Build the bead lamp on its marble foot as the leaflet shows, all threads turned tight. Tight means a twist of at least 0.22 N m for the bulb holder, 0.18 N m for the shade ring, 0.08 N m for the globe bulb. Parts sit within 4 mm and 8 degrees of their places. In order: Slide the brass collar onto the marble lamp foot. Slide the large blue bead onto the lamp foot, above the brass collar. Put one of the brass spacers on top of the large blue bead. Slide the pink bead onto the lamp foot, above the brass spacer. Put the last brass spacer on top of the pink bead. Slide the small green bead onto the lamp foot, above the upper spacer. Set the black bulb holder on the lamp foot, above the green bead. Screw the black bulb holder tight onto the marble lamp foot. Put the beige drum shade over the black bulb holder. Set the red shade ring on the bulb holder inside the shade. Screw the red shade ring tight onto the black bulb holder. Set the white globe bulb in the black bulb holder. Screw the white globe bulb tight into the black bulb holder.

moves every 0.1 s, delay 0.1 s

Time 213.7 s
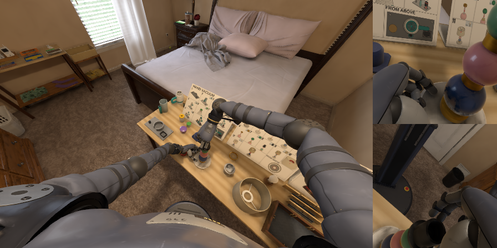C553 R529653328498600500454499411046t515516624i524577625m506577626r490540566l478539559e587579296 L522706333565563457444500417033t517487624i516422625m506457573r490459565l479460558e452623285

R500500502501445499500e458485515
R501500502501446498500t500501500i500498500m500498500
R501500502501453498500t500505500i500495500m500495500e475489507
R501500501501463499500m500495500
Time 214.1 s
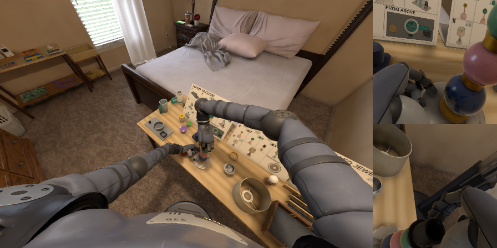C553 R529653328499600499532500405044t515517624i524576625m506576626r490540566l478539559e571576302 L522706333565563457444500417033t517487624i516422625m506457573r490459565l479460558e453623285

R502500501501477499500t500504500i500495500m500495500
Rt500504500i500495500m500495500
Rt500502500i500499500m500499500
Rt501509498i499497499m500497498r500500498l501501499
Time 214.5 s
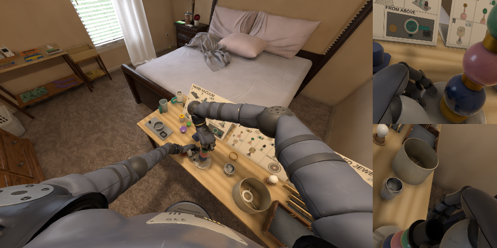C553 R529653328500600500557500418034t515521625i524570625m506570626r490540566l478539559e566573303 L522706333565563457444500417033t517487624i516422625m506457573r490459565l479460558e452623285

R500501501t502517496i499494498m500494497r500500497l501501497
R500501501500509500500t502520495i499492498m500492497r500500497
R501500501500521500500t502520495i499490498m500490497r500500497l501500498
R501500501500535500500r500500497l500500498e512505497
R501501500500547500500i499489498r500500497l500500498
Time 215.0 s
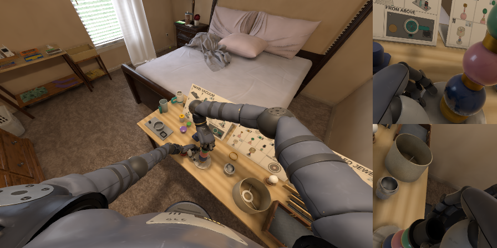C553 R529653328500600500544500410031t515524624i524570625m506569625r490540563l479540556e568574302 L522706333565563457444500417033t517487624i516422625m506457573r490459565l479460558e453623285

R501501500500553500500t503520495r500500497l500500498e532507492
R501500500500555501500i498490498r500501497l500501498
R501501500500555501500t503519496i498491498m500491498l500501498e546505484
R501501500500555501500t503518496i498492498m500492498r500501498l500501498
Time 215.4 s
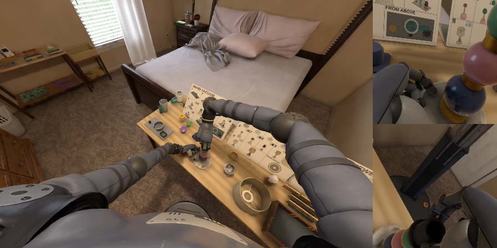C553 R529653328501600500471501404031t514523624i524569625m506569625r490540559l479540554e580577299 L522706333565563457444501417033t517487624i516422625m506457573r490459565l479460558e452623285

R501501500500554501500t503517496m500493498l500501498e548501477
R501501500500554501500t503515497i499493499r500501498
R501501500500552500500t503514497m500494498
R501501500500548500500i499494498r499501499e533488481
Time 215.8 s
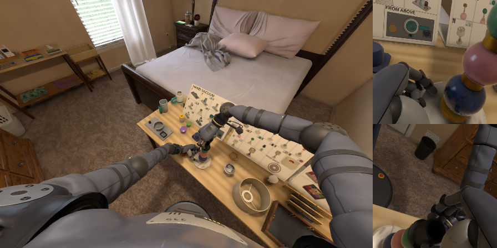C553 R529653328501600500410500455031t514523624i524569625m506569625r490541557l478541551e600578290 L522707333565563457444501417033t517487624i516421625m506457573r490459565l479460558e453622285

R501501500501542501500t503512497r499502499e524479489
R501501500501533501500m500494498
R501501500500525500500t503513497i499493499r500501500
R501501500500523500500t503517496i499491498m500492497
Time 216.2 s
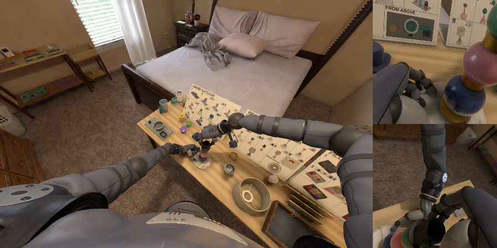C553 R529653329500600500401500516031t515523624i523570625m506569625r490543556l478542551e610571285 L522706333565563457444500417033t517487624i516421625m506457573r490459565l479460558e452623285

R501501499500522500500t503520495i499489498m499490497e501483503
R500501498500522500500
R499501498500525500500t502519495m500491497
R500501499500527501500t503517496i499490498
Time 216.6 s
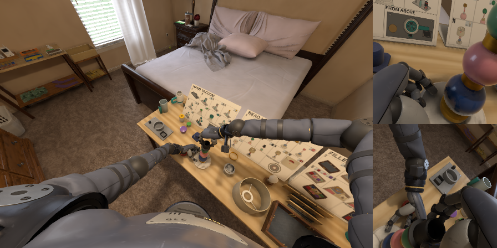C553 R529653328501600500412500548031t515524624i524570625m505569625r490543556l478542551e611566285 L522706333565563457444501417033t517487624i516421625m506457573r490459565l479460558e453623285

R500501499500528500500
R499501499500533499500t504515497i499492498m500492498
R499501500500544500500t504514497m500493498e491537491
R499501500500552500500
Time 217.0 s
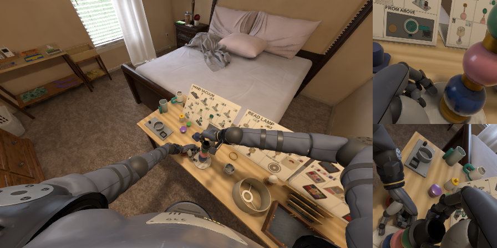C553 R529653328500600500440500580031t514524624i524569625m506569625r490543556l478542551e613579279 L521706333565563457444500417033t517487624i516422625m506457573r490459565l479460558e453623285

R499501500500555500500t504514497i498493498
R499501500500555500500e462534509
R499501500500555499500
R499501500500550499500e455526511
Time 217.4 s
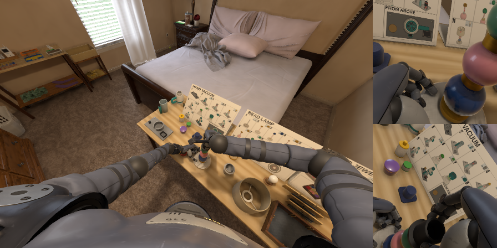C553 R529653329499600500516500599031t515523624i524570625m506569625r490543556l478542551e602595279 L521706333565563457444500417033t517487624i516421625m506457573r490459565l479460558e452623285

R499500500499541499500t503516496
R499500500499528499500t501509498i500496499m500496499
R499501500499513499500t500501500i500499500m500499500
Rt500498500i500501500m500501500
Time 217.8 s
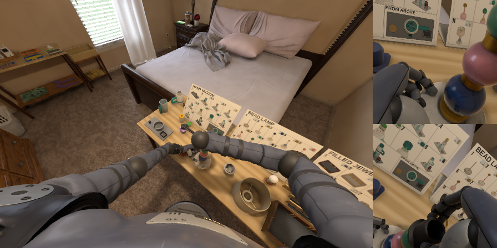C553 R529653328500600501569500572032t515523624i524570625m506569625r490543556l478542551e588603282 L522706333565563457444500417033t517487624i516421625m506457573r490459565l479460558e452623285

Rt501497500i500503500m500502500
Rt501497500i500504500m500504500
Rt501495500i500506500m500507500r500499502l500499501
Ri500504500r500497503l500499504
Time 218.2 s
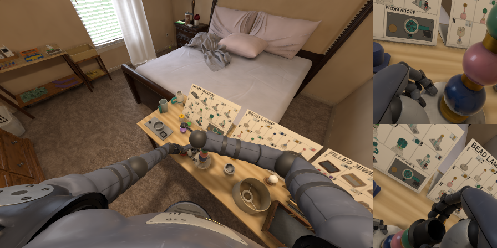C553 R529653328500600500571500570038t515520624i524573625m506572625r490543556l478542551e586604282 L521706333565563457444500417033t517487624i516421625m506457573r490459565l479460558e452623285

Rt500498500m500503500r500498506l500499503
Rr500499505l501499505
hold
Rr500500502l500500503
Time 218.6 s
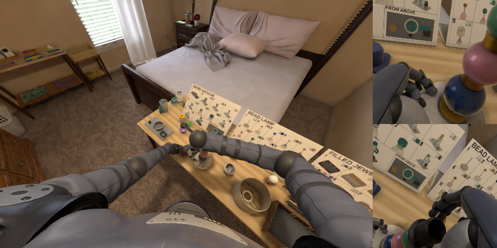C553 R529653328500600500571500570046t515516624i524577625m506577625r490541562l478540555e586604282 L522706333565563457444500417033t517487624i516421625m506457573r490459565l479460558e452623285

Rr500500502l500500502
R501500501500495500500r500500502
R501500501500483500500r500500502
R501500501500469500500r500500502l501500501e528484497
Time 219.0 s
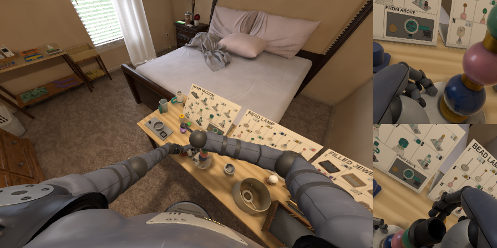C553 R529653328500600500569500572046t515516624i524577625m506577625r490541564l478540558e587603282 L522706333565563457444500417033t517487624i516421625m506457573r490459565l479460558e452623285

R501500501500457501500
R501500500500449501500l500499501e543472491
R501500500500446500500
R500500500500446500500e536466492
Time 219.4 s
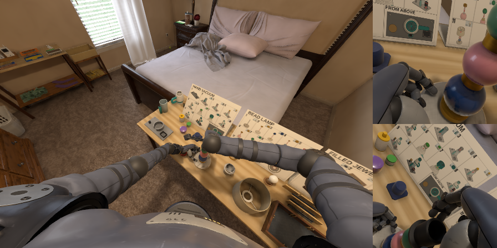C553 R529654328500600500516500599046t515516624i524577625m506577625r490541566l479539559e601595280 L521706333565563457444500417033t517487624i516421625m506457573r490459565l479460558e452623285

R500500500499446501500
R500499500499451501500e518460504
R501499501500460502500
R501499502500467501500
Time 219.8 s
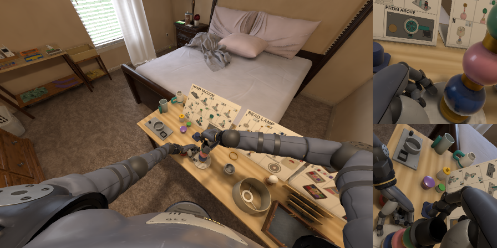C553 R528654328501600499442501581046t515516624i524577625m506577625r490540566l478539560e613579279 L521706333565563457444500417033t517487624i516421625m506457573r490459565l479460558e452623285

R500500501500470501500
R500499502500474501500
R501499503500478500500
R501500503500480500500
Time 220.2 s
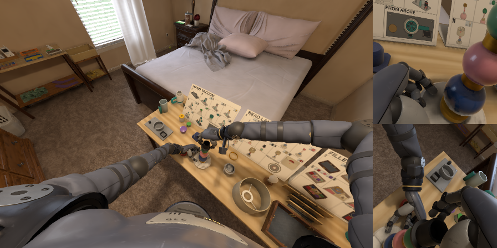C553 R529654328500600500412500547046t515516624i524577625m506577625r490540566l478539560e611564286 L522706333565563457444500417033t517487624i516421625m506457573r490459565l479460558e453623285

R500500501500480500500e501518496
R500500499499480500500e504529491
R501501500500473500500e498536492
R501501501500461500500
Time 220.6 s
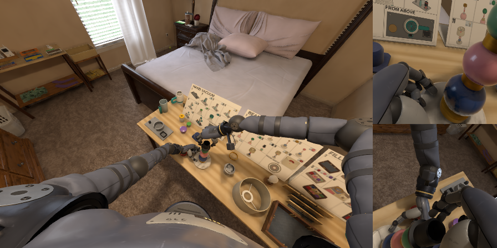C553 R529653328501600500402501519046t515516624i524577625m506577625r490540566l478539560e610568286 L522706333565563457444500417033t517487624i516421625m506457573r490459565l479460558e452623285

R500501501500453500500
R499500501500449500500
R499500501500446500500
R499500501500445500500e452499526
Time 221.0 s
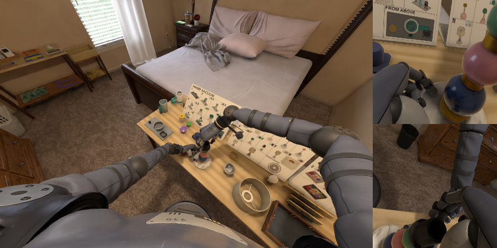C553 R529654328500600501411500455046t515516624i524577625m506577625r490540566l478539560e600578290 L521706333565563457444500417033t517487624i516421625m506457573r490459565l479460558e453623285

R500500501500446499500
R501500501500446498500
R501501501500446498500e455492515
R500500502501446499500
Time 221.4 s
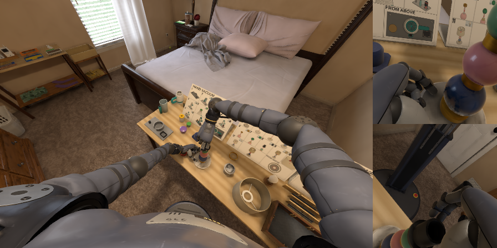C553 R529653328499600500471499404046t515516624i524577625m506577625r490540566l478539560e580578299 L522706333565563457444500417033t517487624i516421625m506457573r490459565l479460558e452623285

R501499502501449499500t500505500i500495500m500495500
R501500501501459498500e479491506
R501500502501471498500t500505500m500495500
R501500502501486499500t500504500i500496500m500495500
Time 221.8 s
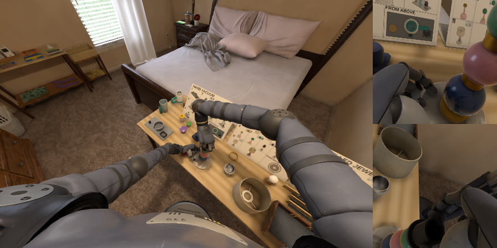C553 R529653328499600499542500409039t515520624i524573625m506573625r490540566l478539560e568575302 L522706333565563457444500417033t517487624i516421625m506457573r490459565l479460558e453623285

Rt500504500i500496500
Ri500499500m500499499
R501501501500500500500t500511498i499496499m500496498r500500497l501501498
Rt501519495i499492498m500492497
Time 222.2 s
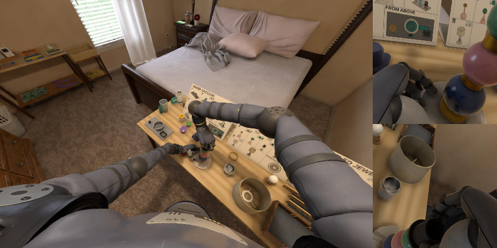C553 R529653328500600500553500415033t515522625i524570625m506570625r490540566l478539560e566574303 L522706333565563457444500417033t517487624i516421625m506457573r490459565l479460558e452623285

Rt502520495i499491498r500500497l501501497
R500500500500504500500t502521494i499489497m500489497r500500497
R501500500500516500500t502520495i499489498r500500497l500500498
R501500500500530500500t502519495i499490498m499490497r500500497l500500498
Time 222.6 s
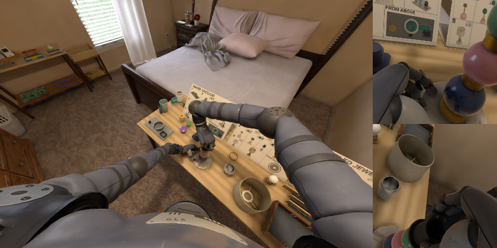C553 R529653328500600500548500412030t515524624i524569625m506569625r490541562l479540556e567574303 L522706333565563457444500417033t517487624i516421625m506457573r490459565l479460558e453623285

R501501500500543500500r500500497l500500498e520506495
R501501500500551500500t502517496i498492498m500492498l500501498
R501501500500554500500t502515496i499493498m500493498r500501497l500501498
R501501500500554501500t502514497i499494499m500494498l500501498e544506485
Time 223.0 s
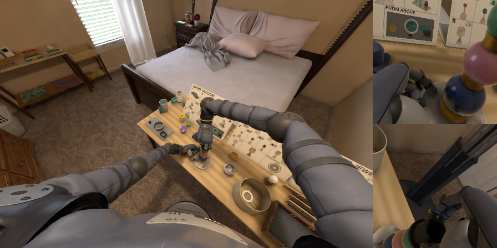C553 R529654328501600500484500401030t515523624i524569625m506569625r490540559l479540554e575577301 L522706333565563457444500417033t517487624i516421625m506457573r490459565l479460558e453623285

R501501500500554501500t502513497l500501498
R501501500500555501500r500501499l500501498e549501478
R501501500500555500500
R501501500501552500500r499501499
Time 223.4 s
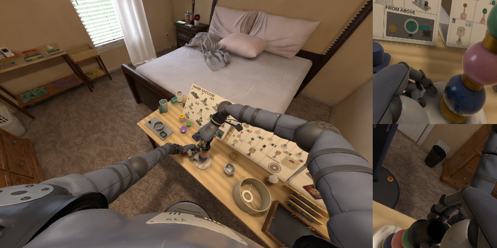C553 R529654328501600500417500444031t515523624i524569625m506569625r490542557l478542551e594578293 L522706333565563457444500417033t517487624i516421625m506457573r490459565l479460558e453623285

R501501500501548501500r499501499e534492479
R501501500501544501500e526480487
R501501500501536500500
R500501500500528500500
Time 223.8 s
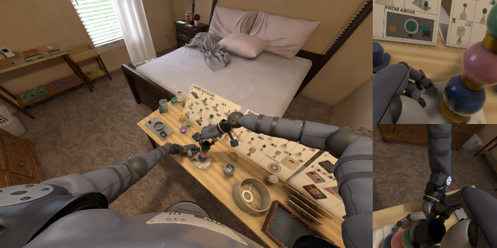C553 R529654329501600500401501510031t515524624i524569625m506569625r490543556l478542551e609574285 L521706333565563457444500417033t517487624i516421625m506457573r490459565l479460558e453623285

R500501500500523500500e503482502
R501501500500522500500e501480504
R500501499500522501500
R500501499500525500500
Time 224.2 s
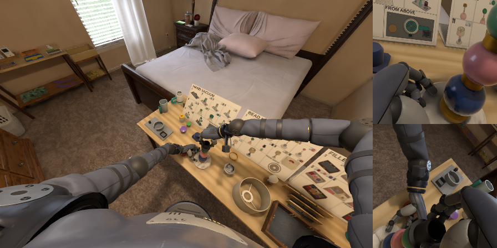C553 R529654328501600500410500544031t515523624i524569625m506569625r490543556l478542551e611566286 L522706333565563457444500417033t517487624i516421625m506457573r490459565l479460558e453622285

R500501499500529500500
R500501500500532500500
R500501500500537500500
R500501500500546500500t504513497i499493498e488538492
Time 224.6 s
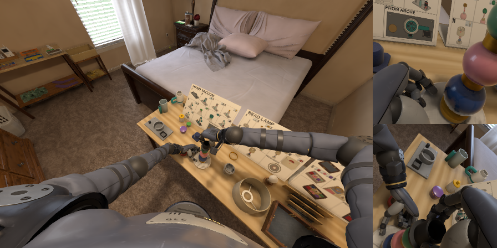C553 R528654328500600500438500578031t514523624i524569625m506569625r490543556l478542551e613576280 L521706333565563457444500417033t517487624i516421625m506457573r490459565l479460558e452623285

R500501501500553500500
R500501501500555500500e468536506
R500500500500555499500t503515497
R499500500500555499500i499493498e454530511
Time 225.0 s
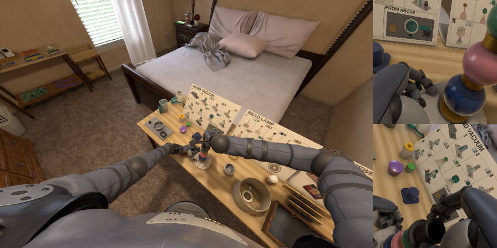C553 R529654329499600500510500600031t516523624i524569625m506569625r490543556l478542551e605592278 L521706333565563457444500417033t517487624i516421625m506457573r490459565l479460558e452623285

R499501500499551499500t502516496
R499501500499541499500
R500500500499527499500t501509498i499496499m500496499
R500500500499513499500t501501500i500499500m500499500
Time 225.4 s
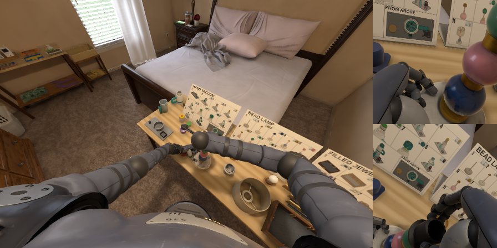C553 R529654328500600501570500572031t515523624i524569625m506569625r490543556l478542551e588604281 L522706333565563457444500417033t517487624i516421625m506457573r490459565l479460558e453623285

Rt501498500i500501500m500501500
Rt501497500i500503500m500503500
R500501500500500500500t501497500i500504500m500504500
Rt500495500i500506500m500506500r500499502l500499501
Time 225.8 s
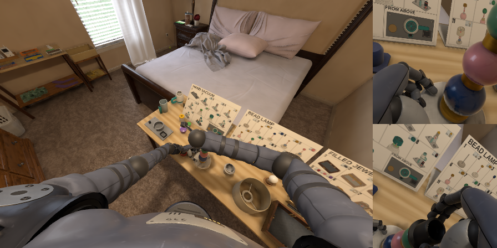C553 R529654328500600500574500567036t516520624i524572625m506572625r490543556l478542551e585605281 L522706333565563457444500417033t517487624i516421625m506457573r490459565l479460558e453623285

Rr500499504l500498504
Rl501497504
Rr500499506l501499505
hold
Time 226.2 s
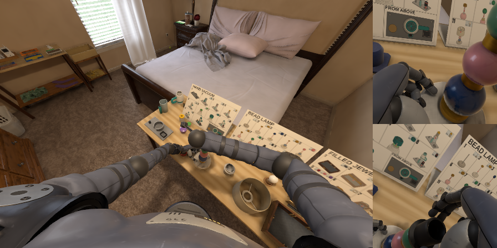C553 R529654328500600500574500567046t516516624i524577625m506577625r490541560l478539555e585605281 L522706333565563457444500417033t517487624i516421625m506457573r490459565l479460558e453623285

Rt499500500r500499505l500500503
Rr500500502
R500500501500494500500r500500502l500500502
R500500501500483500500e516490501
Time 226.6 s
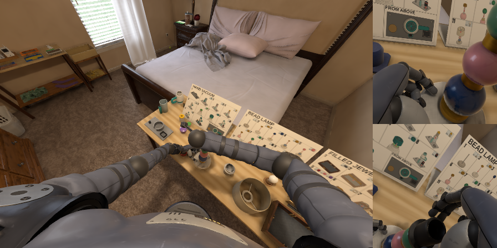C553 R529654328500600500574500568046t515516624i524577625m506577625r490540565l478539558e585605281 L522706333565563457444500417033t517487624i516421625m506457573r490459565l479460558e453623285

R501500501500470500500l501500501
R501500500500457500500
R501500500500449500500e544473492
R501500500499447501500
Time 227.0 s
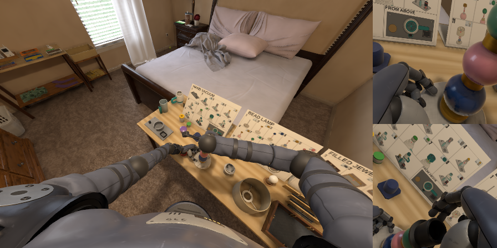C553 R529654328501600500531500595046t515516624i524577625m506577625r490541566l479539559e595599280 L522706333565563457444500417033t517487624i516421625m506457573r490459565l479460558e453623285

R500500500499446501500e538466491
R500500500500446501500
R500499500500450501500
R501499501500457501500e510462509
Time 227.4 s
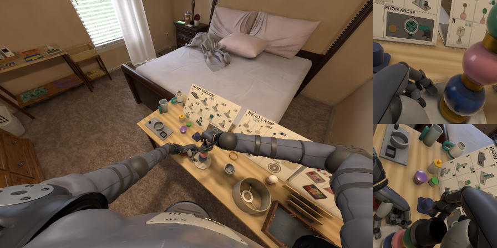C553 R529654328501600500453501588046t515516624i524577625m506577625r490541566l479539559e611585278 L521706333565563457444500417033t517487624i516421625m506457573r490459565l479460558e453623285

R500499501500463501500
R500500502499467501500
R500500502499473501500
R501499503500479501500
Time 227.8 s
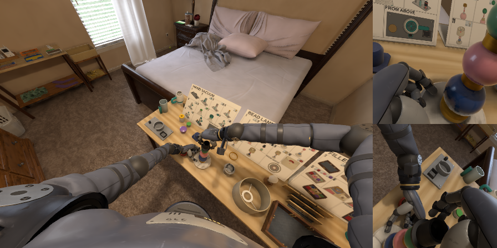C553 R529654328501600500414501552046t515516624i524577625m506577625r490541566l479539559e612569284 L521707333565563457444500417033t517487624i516421625m506457573r490459565l479460558e453622285

R501499502500481500500e496498504
R500500502500480500500
R500501500500478500500e502529492
R500500500500470500500e497538492
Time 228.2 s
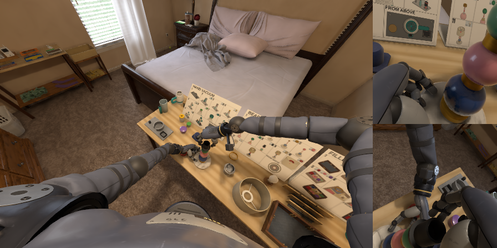C553 R529654329500600500403500524046t515516624i524577625m506577625r490541566l479539559e610566287 L522706333565563457444500417033t517487624i516421625m506457573r490459565l479460558e453623285

R501500500500461500500e487537498
R500500501500455500500
R499501501500450500500
R499501501500447500500
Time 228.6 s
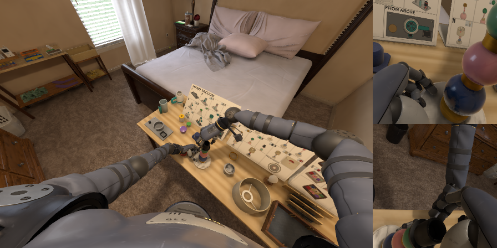C553 R529654328500600501406500465046t515516624i524577625m506577625r490541566l479539559e604579286 L521706333565563457444500417033t517487624i516421625m506457573r490459565l479460558e453623285

R499500501500446499500e454496526
R500500501500446499500
R501500501500446499500
R501500501500446498500e456492515
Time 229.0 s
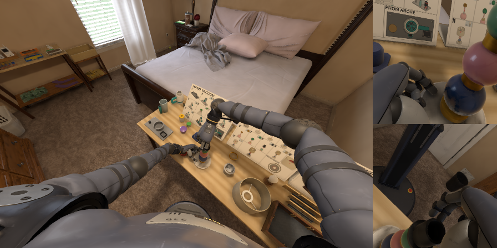C553 R529654328498600500460499408046t515516624i524577625m506577625r490541566l479539559e586580296 L522706333565563457444500417033t517487624i516421625m506457573r490459565l479460558e453623285

R501500502501446498500e460485514
R501500502501451499500t500505500i500495500m500495500
R501500502501461499500
R501500501501475499500t500505500i500495500m500495500e488492504
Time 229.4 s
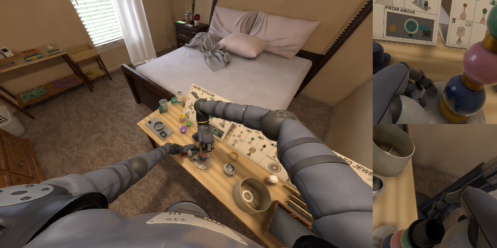C553 R529654328499600499533500406041t515518624i524574625m506574625r490541566l479539559e570576302 L522706333565562457444500417033t517487624i516421625m506457573r490459565l479460558e453623285

R502500501501489499500t500504500i500496500m500495500
R501501501500497499500t500504500i500496500
Rt500502500i499499500m500499500
Rt501510498i499496499m500496498r500500498l500500498
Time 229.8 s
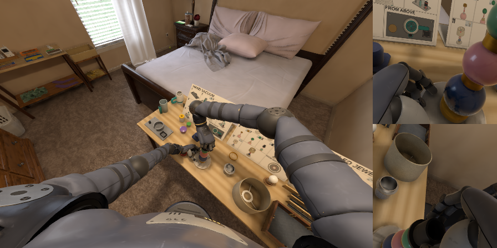C553 R529654328500600500548500412033t515521625i524570625m506570625r490541566l479539559e567574303 L522707333565563457444500417033t517487624i516421625m506457573r490459565l479460558e453622285

R501500501500507500500t502518495i499493498m500493497r500500497
R501500501500519500500t502521495i499491498m500491497l501500497
R501501500500533500500t502521495i499489498m500490497r500500497
R501500500500545500500m500489497r500500497l501501498e525507494
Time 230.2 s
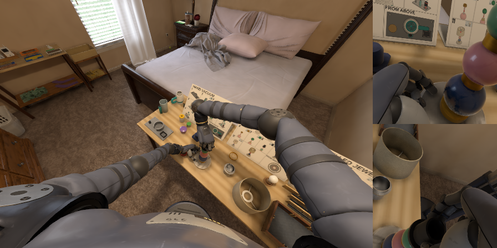C553 R529654328500600500530500405031t514524624i524569625m506569625r490540563l479539557e568575302 L522707333565562457444501417033t517487624i516421625m506457573r490459565l479460558e453622285

R501500500500552500500t503520495i499490498m500490497l500500498
R501501500500554500500t503518495i498492498m500491497r500500497l500500498e542507486
R500501500500554501500t503515497i499493499m500493498l500500498e546505483
R501501500501555501500t503513497i499494498m500494498r500501497l500501498
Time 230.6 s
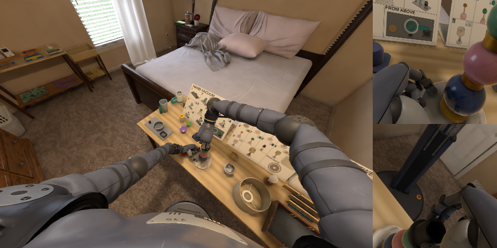C553 R529654328501600500455500411030t514523624i524569625m506569625r490540560l479540554e581578298 L522706333565563457444500417033t517487624i516421625m506457573r490459565l479460558e453623285

R501501500501555501500t503512498i499495499l500501498e549499477
R501501500500555501500t503511498m500495499r500501498l500501498
R501501500500551501500i499496499r500501498
R501501500500544500500i499495499l500501499e529490482
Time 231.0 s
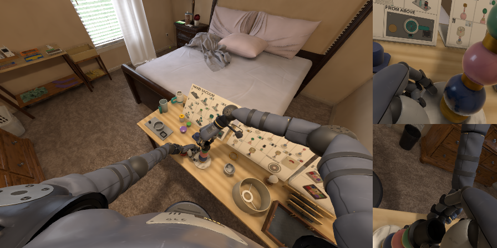C553 R529654328500600500404500472031t514523624i524569625m506569625r490541557l478541552e601578289 L522706333565563457444500417033t517487624i516421625m506457573r490459565l479460558e453623285

R501501500501539500500r500501499e519479492
R500501500501534500500
R500501500500527501500
R500501500500523501500e502479504
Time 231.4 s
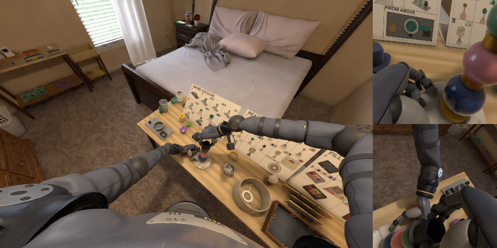C553 R529654329501600500404501526031t515523624i524569625m507569625r490542556l478542551e610571285 L522707333565563457444501417033t517487624i516421625m506457573r490459565l479460558e453622285

R500501499500522500500
R500501499500522500500
R500501499499526500500
R500501499499533500500t503510498r499501500
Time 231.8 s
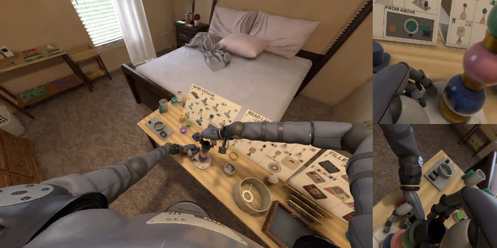C553 R529654328500600500417500556031t514523624i524569625m506569625r490542556l478542551e612567284 L522706333565562457444500417033t517487624i516421625m506457573r490459565l479460558e453623285

R500501500500538500500m499494498
R500501500501544500500
R499501500500551500500e481539496
R499501500500555500500t503511498
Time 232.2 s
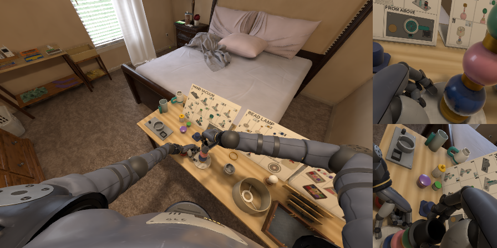C553 R529654328500600500464500593031t515523624i524570625m506569625r489543556l478542551e612584277 L521706333565563457444500417034t517488624i516421625m506457573r490459565l479460558e452623285

R499501500500555499500e462533509
R500501501500555499500t502512497
R500501501499554499500e452528510
R499501500499547499500
